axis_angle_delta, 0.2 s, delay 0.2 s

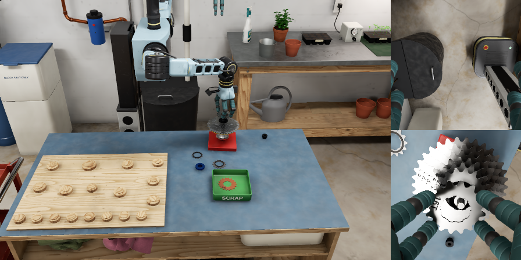R 389 -363 178, 0 0 -100, -33 94 0, 40, tips 19 -28 131, 19 28 131, -19 28 131, -19 -28 131. L 382 422 397, 0 0 -100, 0 -100 0, 112, tips 19 66 131, 19 -66 131, -19 -66 131, -19 66 131. Base. Camera 277 -1733 1031, -1 82 -57, 100 1 0

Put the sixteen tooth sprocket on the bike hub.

right position: -0.3 0.6 -0.1; rotation: 0.55 0.36 0.75 0.7; gripper: 2.5; thumb: 0.0 0.4 -0.1; index: 0.0 -0.7 -0.2; middle: 0.0 -0.7 -0.2; ring: 0.0 0.8 -0.1
left position: 0.0 0.0 0.0
